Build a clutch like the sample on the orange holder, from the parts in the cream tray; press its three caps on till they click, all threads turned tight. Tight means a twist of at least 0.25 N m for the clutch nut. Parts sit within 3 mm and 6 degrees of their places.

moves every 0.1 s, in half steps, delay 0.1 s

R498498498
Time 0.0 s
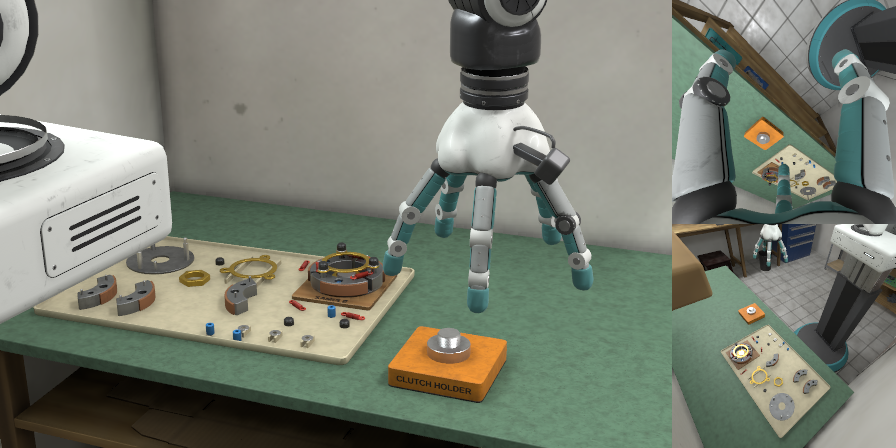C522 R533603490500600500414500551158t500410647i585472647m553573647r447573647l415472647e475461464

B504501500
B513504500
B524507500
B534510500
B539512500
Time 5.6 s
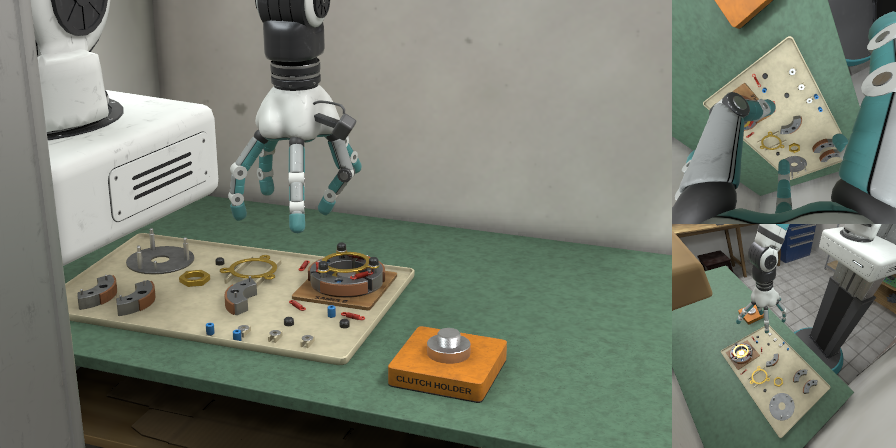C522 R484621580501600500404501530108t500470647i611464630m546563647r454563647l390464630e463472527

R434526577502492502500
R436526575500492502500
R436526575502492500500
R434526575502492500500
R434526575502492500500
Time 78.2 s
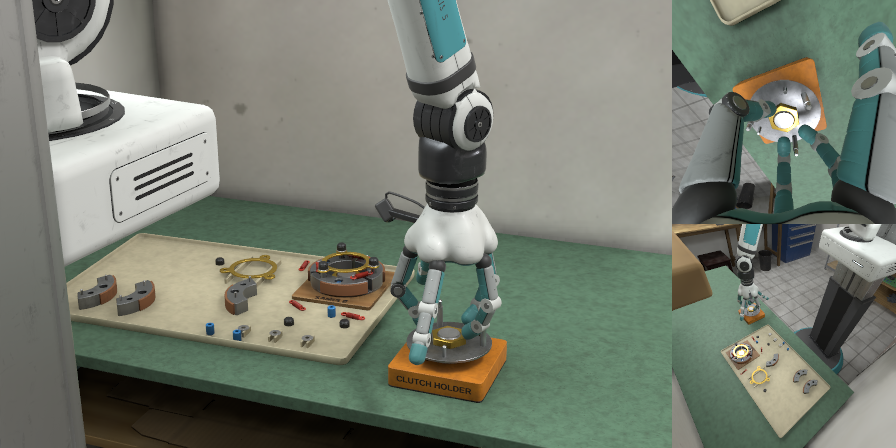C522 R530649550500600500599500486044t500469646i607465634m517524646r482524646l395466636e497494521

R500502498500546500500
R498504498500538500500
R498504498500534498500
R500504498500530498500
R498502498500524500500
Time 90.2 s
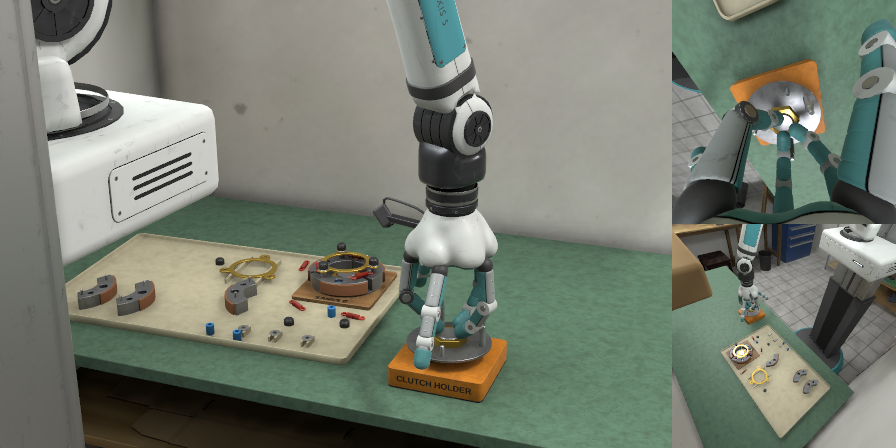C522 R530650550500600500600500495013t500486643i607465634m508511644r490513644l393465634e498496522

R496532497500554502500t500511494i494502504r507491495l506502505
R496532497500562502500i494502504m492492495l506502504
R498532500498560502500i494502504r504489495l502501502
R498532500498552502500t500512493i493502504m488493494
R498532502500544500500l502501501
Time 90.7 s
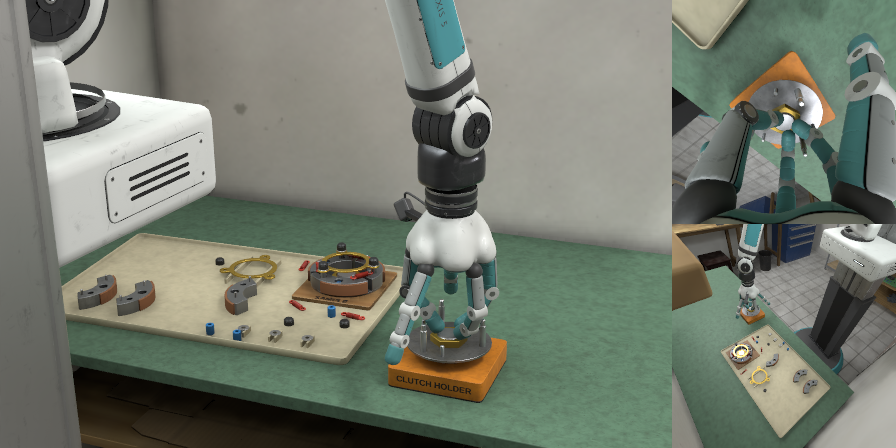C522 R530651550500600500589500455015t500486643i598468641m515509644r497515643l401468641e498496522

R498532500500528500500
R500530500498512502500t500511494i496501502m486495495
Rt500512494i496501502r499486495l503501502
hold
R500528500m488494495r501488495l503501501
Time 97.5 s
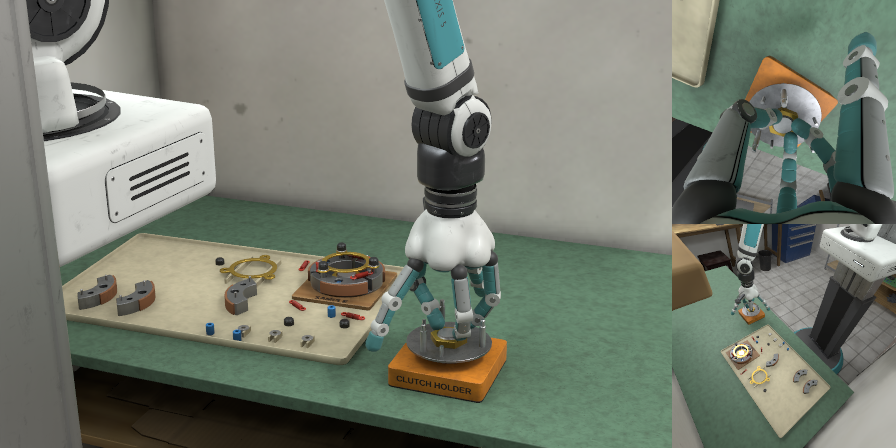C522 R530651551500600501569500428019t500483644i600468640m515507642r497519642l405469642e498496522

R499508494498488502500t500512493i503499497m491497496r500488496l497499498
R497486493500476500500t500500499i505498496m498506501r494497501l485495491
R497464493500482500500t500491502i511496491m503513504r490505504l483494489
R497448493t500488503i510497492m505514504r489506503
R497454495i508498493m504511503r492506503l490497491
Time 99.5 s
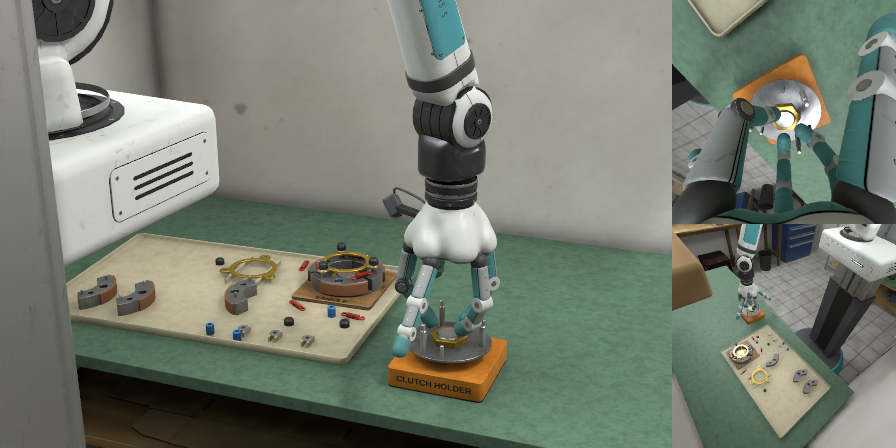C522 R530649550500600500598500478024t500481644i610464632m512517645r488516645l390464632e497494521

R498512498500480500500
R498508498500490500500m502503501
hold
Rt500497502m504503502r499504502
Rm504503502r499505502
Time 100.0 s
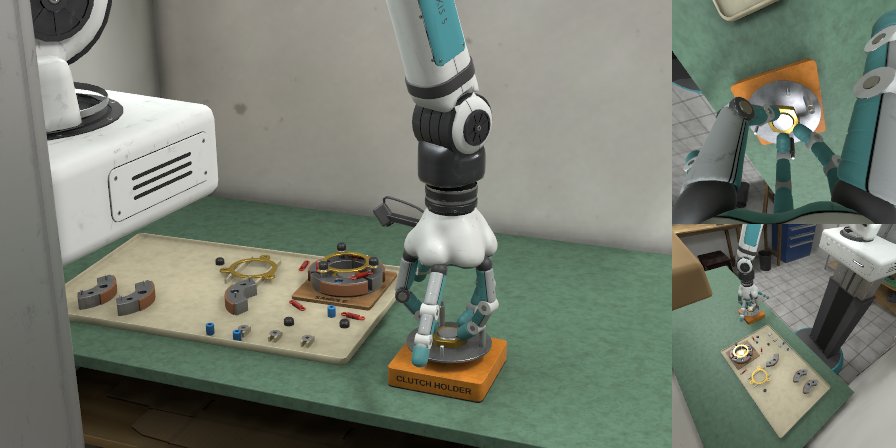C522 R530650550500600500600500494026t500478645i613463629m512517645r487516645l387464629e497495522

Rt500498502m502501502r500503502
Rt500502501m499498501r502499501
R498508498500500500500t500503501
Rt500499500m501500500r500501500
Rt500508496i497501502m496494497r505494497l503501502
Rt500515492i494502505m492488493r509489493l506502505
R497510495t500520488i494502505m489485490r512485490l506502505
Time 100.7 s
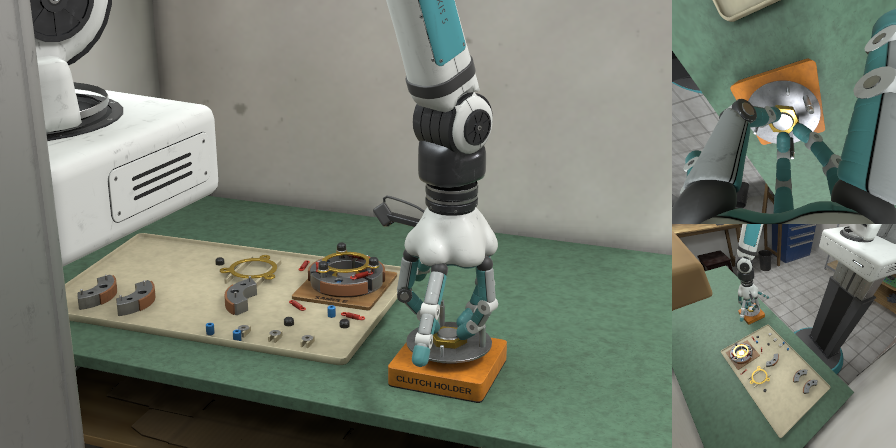C522 R530650550500600500600500495022t500481645i612464630m511516645r488515645l388464630e497495522

R496520497t500514492i494502505m493490493r509489493l506502505
R496530497500506502500t500509495i494502505m496493496r506493495l506502505
R496532497500530502500t500505498i494502505m498496499r504496498l506502505
R496532497500556500500t500501501i494502504m500499501r501499500l506502504
R496532499500562500500t500499501m499501501r499499501l504501502
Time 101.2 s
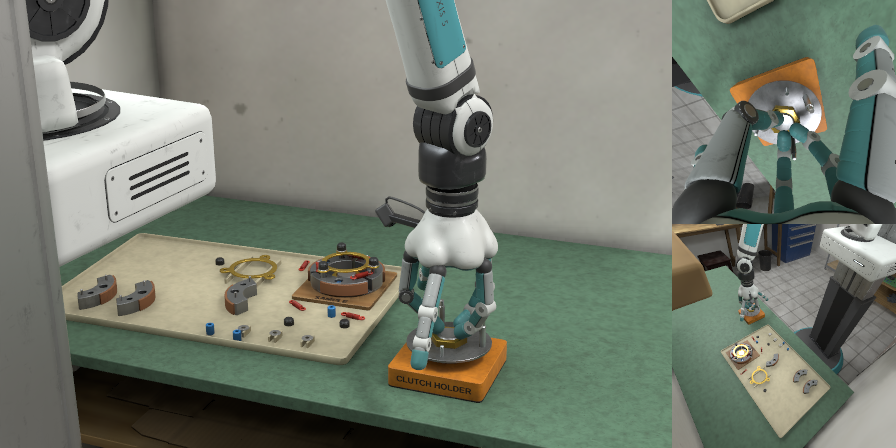C522 R530651550500600500599500486014t500486643i603466637m510512643r492513644l397467637e498496522

R498530500500558502500i500500499l500500499
R498530500500552502500t500500501i503499498m496501500r497497500l497499498
R498530500498544502500t500501500r497496500
R498530500498528502500t500502500i501500500m494501500r497495500
Rt500503500r496493500l501500501
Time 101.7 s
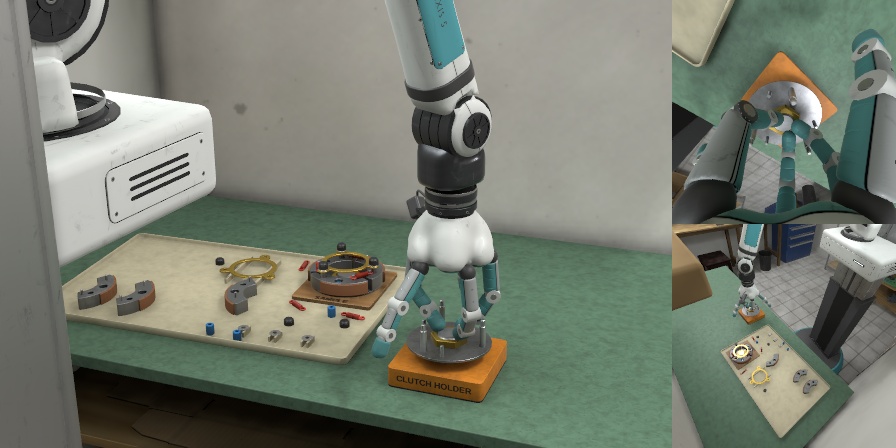C522 R530651550500600500581500441016t500486642i602467638m514509643r497516643l398467638e498496522

Rm492501499r497492499
Rt500504499i499500501m492500499
R498526498i499500501r498492499l501500501
R498508498t500499500i502499498m495503500r495496500l498499498
R498490498500502502500t500489503i507498494m501511503r490505503l492498494
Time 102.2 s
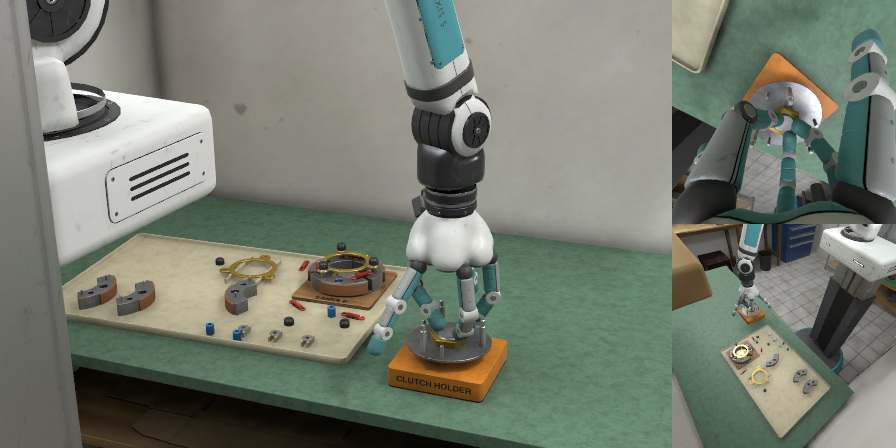C522 R530651550501600500579500438016t500486643i602467639m514509643r497517643l399467638e498496522

R498488498500490500500t500482504i510497492m505517503r486510503l489497491
R498490498500474500500t500483504i510497492m508515503r488511503
R496496497500458500500t500490501l495498495
R498498498500444500500i502499498
R500498498500438500500t500499500r498501500
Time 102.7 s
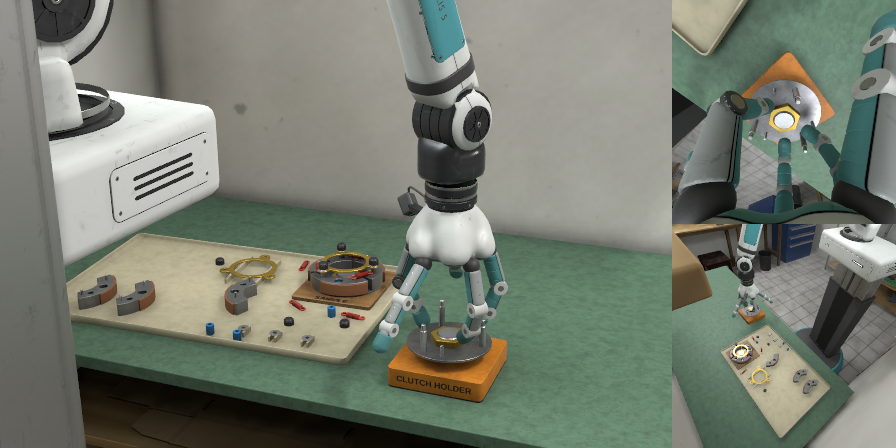C522 R530649550500600500591500459048t500467647i613464629m519526647r482526647l388464630e497494521

R500500498500442500500
R500506498500464500500
R498512500
R498512500
R498510498
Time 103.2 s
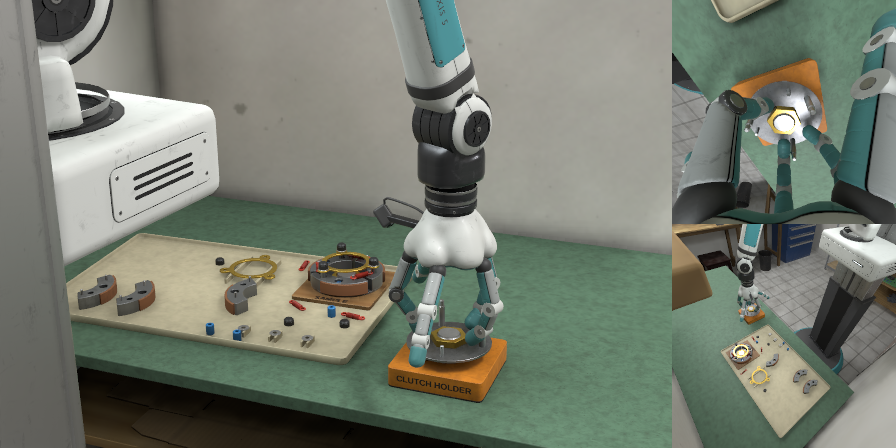C522 R530651550500600500600500493050t500467647i613463629m519527647r481527647l387463629e497496522

hold
hold
hold
Rt500504500m498497500r502497500
Rt500507500m496494500r504494500
Rt500510500m494491500r506492500
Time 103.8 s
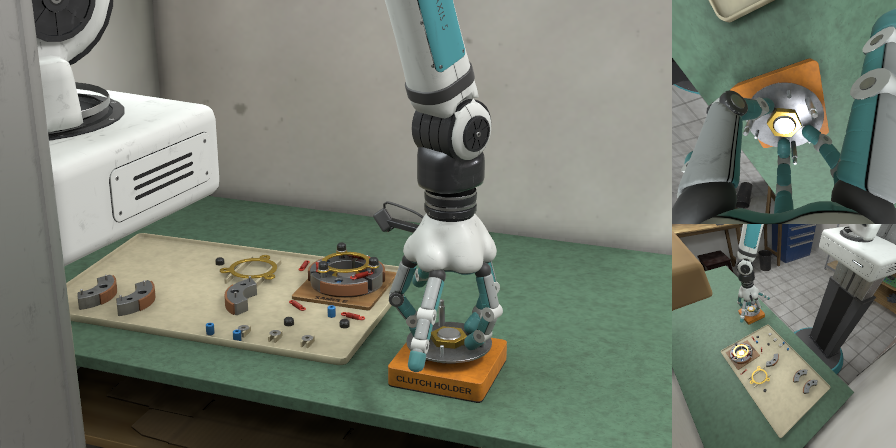C522 R530652550500600500600500492047t500469647i613463629m519526647r481525647l387463629e498497522

Rt500505500m497495500r503496500
Rt500501499m499499499
Rt500509495i499501501m495493496r504494496l502501502
Rt500515492i495502504m492489493r507490493l504501504
Rt500521489i493502506m489484491r510486491l506502505
R500500500500506500500t500522488i494502505m487482489r511484490l506502505
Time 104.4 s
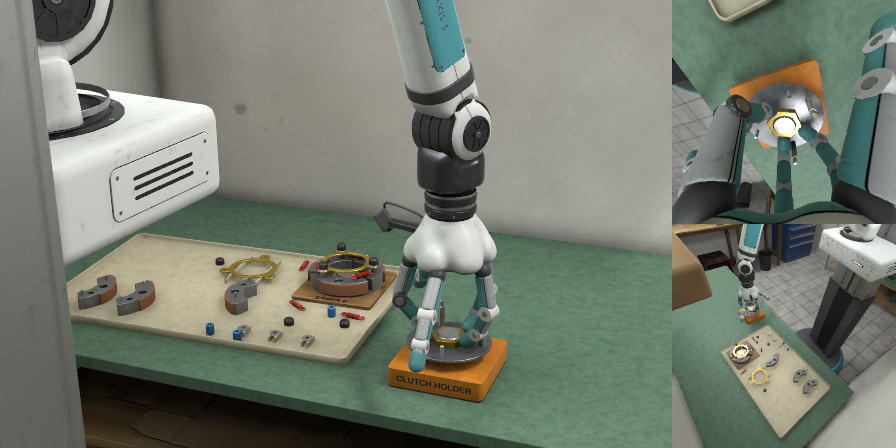C522 R530652550500600500600500492036t500474646i611464631m516522647r485520646l389464630e498497522

R500500500500520500500t500516492i494502505m491486493r508489494l506502505
R500500500502530500500t500518491i494502505m490485492r509488493l506502505
R500500500502532500500t500520489i494502504m487484490r509485492l506502504
R502500500500526500500t500522488i494502504m484484489r508483491l506502504
R502500502m482484488r506482491l506502504
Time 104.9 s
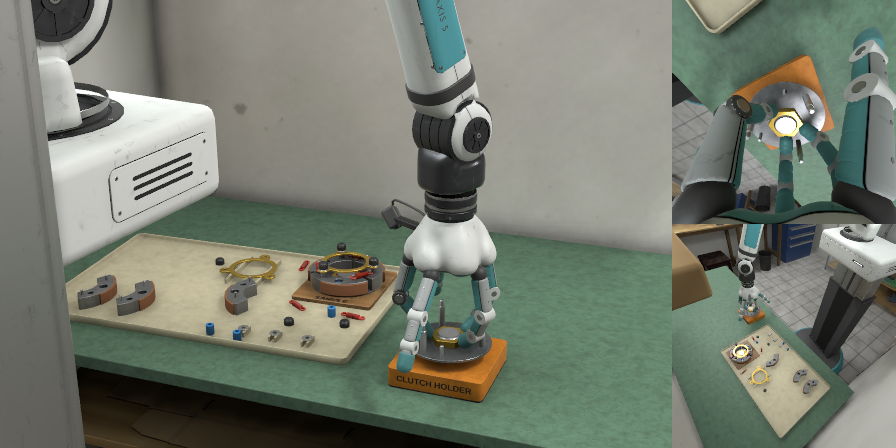C522 R530652550500600500597500475035t500475646i602467638m519520647r489521645l398467638e498497522

Ri494502503r505483492l507502504
Ri495502503l507502504
Ri495502503m481485489l507502504
R502500502500510498500i495501502m481486488r505483491l506502503
R502502502500522498500
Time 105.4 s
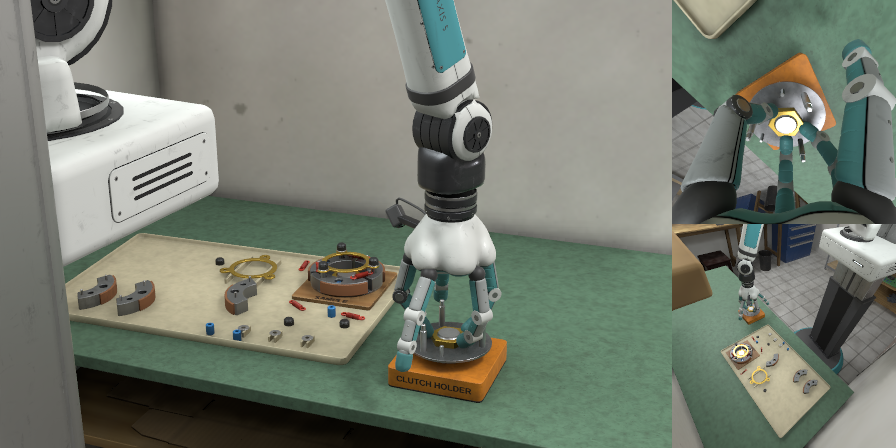C522 R530652550500600500596500471034t500475646i594470643m519519646r489521645l407470643e498497522

R502502502502522500500
R502502502502514500500t501522488i498501501m480487489r504482492
Rt500520489m485485490r508485492
Rt500516491i500501500m491487492l499500500
Rt500517490m491486492r510487492
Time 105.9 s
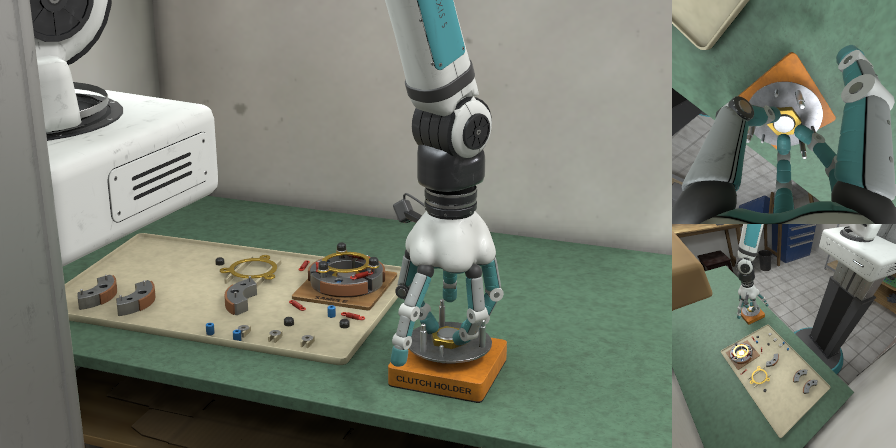C522 R530651550500600500592500460027t500479644i589471645m512518644r487518645l411471645e498496522

R500502500t500515492i503499499m492488493r508488493l497499499
R500490500t500507497i510496494m497494497r504495497l489496494
R500472500t500497501i517494490m502502501r498502501l482494488
R500452498t500493502m504504502r496505502
R497450495i512496491m505506503l489497491
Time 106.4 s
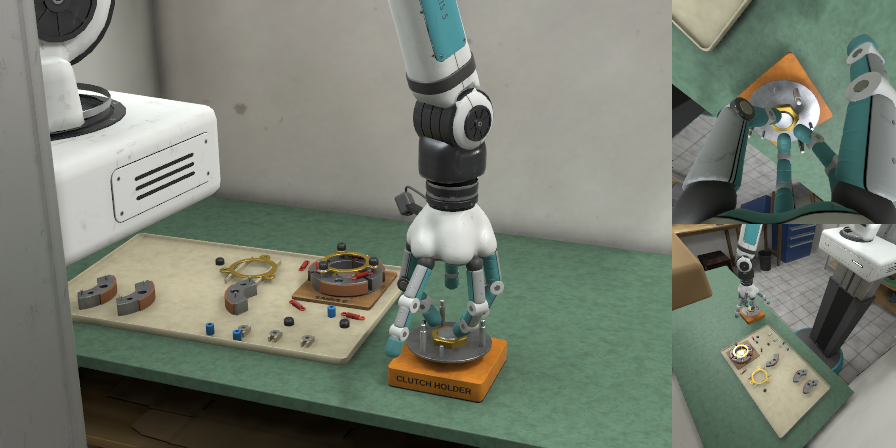C522 R530647550500600500591500459026t500480644i602467638m512517644r488517644l398467638e497494521

R496462497i507498494l492497493
R500478500i504499497
R500490500i506498494
Ri504499496
hold
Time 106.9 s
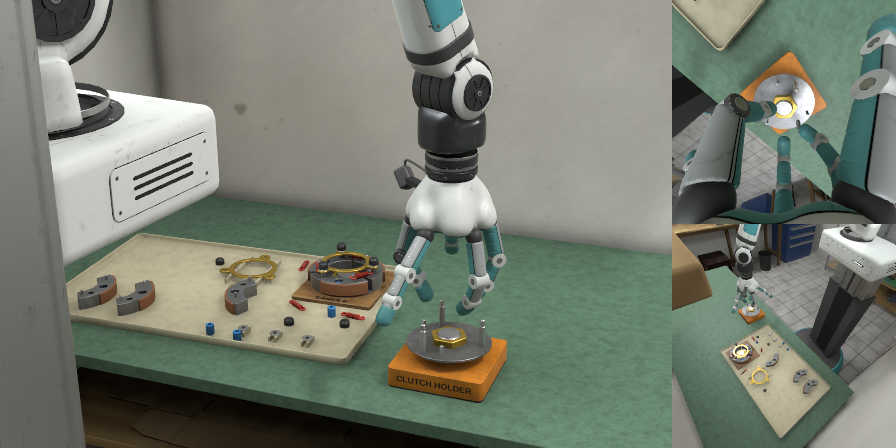C522 R530640550500600500591500459040t500472646i611464631m516522647r484522647l388463629e494488519

hold
Rt500497501i499500501m502503501r498503501l501501501
Rt500482505i492502507m510515505r490515505l507503506
Rt500463506i483505513m523532505r477532505l516506512
Rt500448500i476508515m529540500r469542500l523508515
Rt500457495i479507512m527537495r473537495l520507512
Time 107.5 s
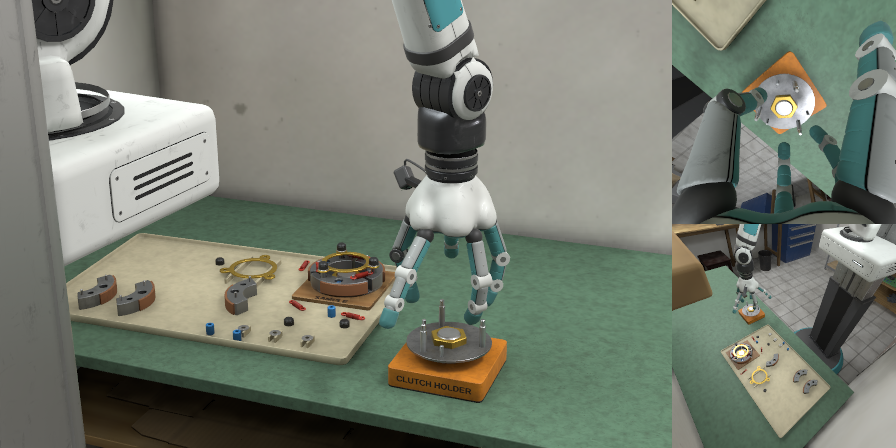C522 R530640550500600500591500459090t500446653i603467637m531543652r469543653l397467637e494487519

Rt500474494l513504507
Rt500489497
hold
hold
hold
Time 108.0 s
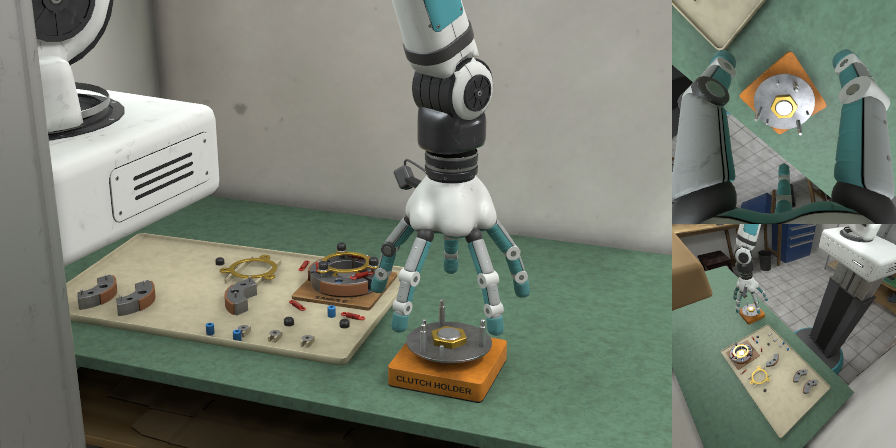C522 R530640550500600500591500459158t500410647i586472647m552573647r447572647l414472647e494488519

R493492507500498500500t500507500i496501500m498497500r502497500l504501500
R483488515500496500500t500510500i493502500m496494500r504495500l507502500
R472490527500494500500t500511500i491503500m495492500r506492500l509503500
R462494539500490500500t500509500i491503500m494492500r506492500l510503500
R451496552500488500500t500506500i490503500m494492500r506491500l510503500
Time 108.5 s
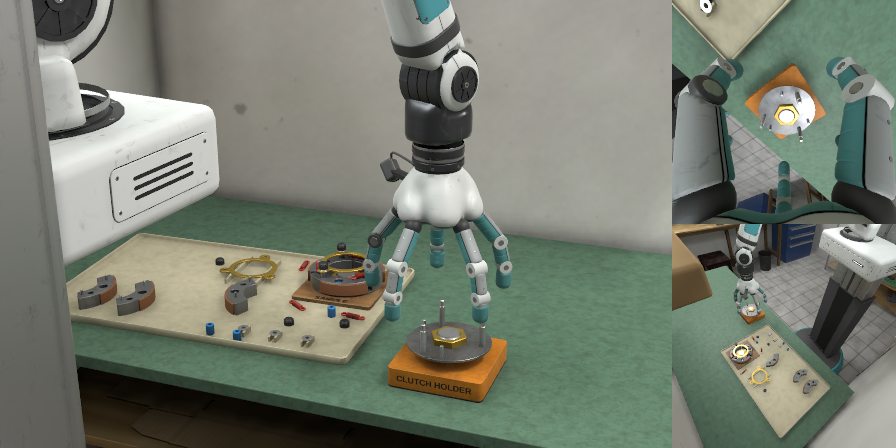C522 R526639555500600500593500463145t500421647i577475647m548566647r452566647l422475647e491486521

R444500558500488500500t500505500i490503500m494491500r506491500l510503500
R439504563500486500500t500504500i490503500m494491500r506491500l510503500
R436508567500484500500t500505500i490504500m494491500r506491500l510503500
R436510569502484500500t500506500i489504500m493491500r507491500l510503500
R436512567502484502500t500507500i489504500m493491500r507491500l510504500
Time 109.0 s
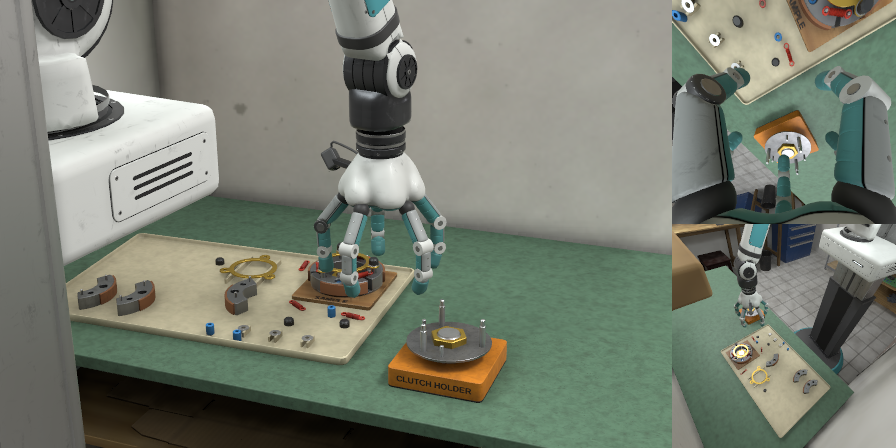C522 R509640573501600499597499475118t500430647i562480647m539553647r462552647l438479647e482488531

R443514560500486502500t500508500i489503500m493491500r507491500l511504500
R452516550500488500500t500508500i489503500m493491500r507491500l511504500
R464516538502490500500t500509500i489503500m493491500r507491500l511503500
R475514526502494500500t500509500i489504500m493491500r507491500l511503500
R487510512t500509500i489504500m493490500r507490500l511504500
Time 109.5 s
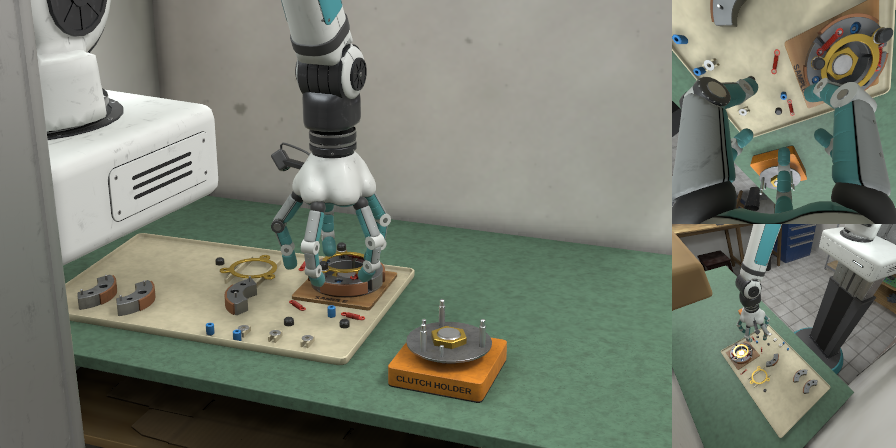C522 R496645587500600499599500487087t500442647i546485647m529539647r472539647l453485647e473494540

R495506503t500509499i489504499m493490499r507490499l511504499
Rt500510499i488504499m493490499r507490499l511504499
Rt500511500i488504500m493490500r507490500l512504500
Rt500511500i489504500m493490500r507490500l511504500
Rt500511500i489503500m493491500r507491500l511503500
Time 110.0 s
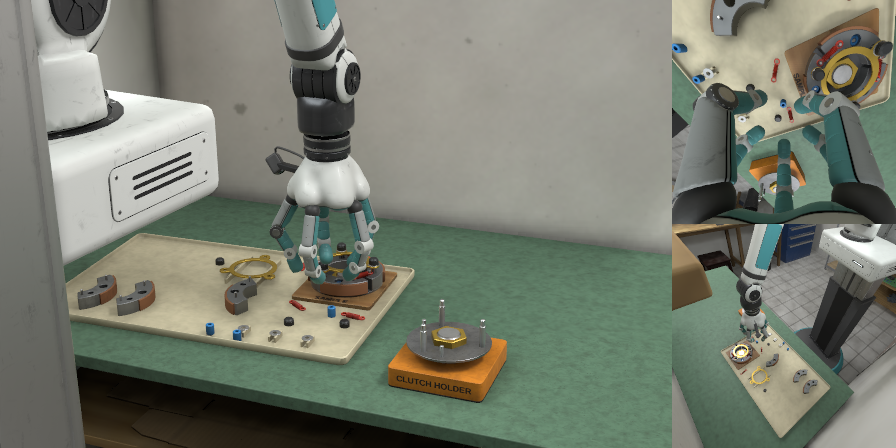C522 R494646588500600500599500487054t500457647i530490647m518525647r482525647l469490647e472496542

Rt500511500i489503500m493491500r507490500l511503500
Rt500511500i490503500m497496500r503495500l511503500
R503498496t500511500i495502500m497495500r503495500l505502500
Rt500511500i496502500m497496500r502497500l505502500
Rt500511500
